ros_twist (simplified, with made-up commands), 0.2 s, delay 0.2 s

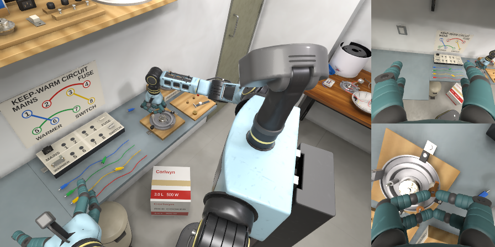R 527 -383 58, 1 5 -100, 99 14 2, 6, tips 19 -11 109, 19 11 109, -19 6 108, -19 -6 108. L 384 315 487, 81 -37 -46, -35 -93 12, 112, tips 19 66 131, 19 -66 131, -19 -66 131, -19 66 131. Base. Camera 124 412 976, 18 -64 -75, -93 -36 8

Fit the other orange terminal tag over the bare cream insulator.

right_twist: {linear: {x: -0.001, y: -0.002, z: -0.002}, angular: {x: -0.03, y: 0.03, z: -0.01}}
right_gripper: {position: 0.000}
right_thumb: {thumb_x: 0.000, thumb_y: 0.000, thumb_z: 0.000}
right_index: {index_x: 0.000, index_y: 0.000, index_z: 0.000}
right_middle: {middle_x: 0.000, middle_y: 0.000, middle_z: 0.000}
right_ring: {ring_x: 0.000, ring_y: 0.000, ring_z: 0.000}
left_twist: {linear: {x: 0.000, y: 0.000, z: 0.000}, angular: {x: 0.00, y: 0.00, z: 0.00}}
left_gripper: {position: 0.112}
left_thumb: {thumb_x: 0.000, thumb_y: 0.000, thumb_z: 0.000}
left_index: {index_x: 0.000, index_y: 0.000, index_z: 0.000}
left_middle: {middle_x: 0.000, middle_y: 0.000, middle_z: 0.000}
left_ring: {ring_x: 0.000, ring_y: 0.000, ring_z: 0.000}
cmd_vel: {linear: {x: 0.000, y: 0.000}, angular: {z: 0.00}}
